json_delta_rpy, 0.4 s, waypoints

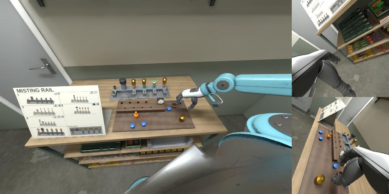R 319 -415 994, 0 -1 -100, 88 48 -1, 42, tips 15 18 124, 24 75 125, 7 75 125. L 150 400 754, 0 0 -100, -100 0 0, 96, tips 15 12 123, 21 -106 124, 4 -106 125. Base. Head -30 46. Camera 117 -40 1431, 61 -35 -71, -50 -87 0

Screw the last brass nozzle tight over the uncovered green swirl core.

{"right": {"position": {"x": -20.7, "y": -2.9, "z": -64.5}, "rotation": {"roll": 0.5, "pitch": -0.3, "yaw": 24.3}, "thumb": {"thumb_x": -0.5, "thumb_y": 0.1, "thumb_z": -0.1}, "index": {"index_x": 0.1, "index_y": 0.7, "index_z": 0.2}, "middle": {"middle_x": 0.3, "middle_y": 0.5, "middle_z": -0.1}}, "left": {"position": {"x": 0.0, "y": -0.1, "z": 0.1}}, "base": {"forward": 0.1, "left": -0.1, "turn_left": 0.0}}
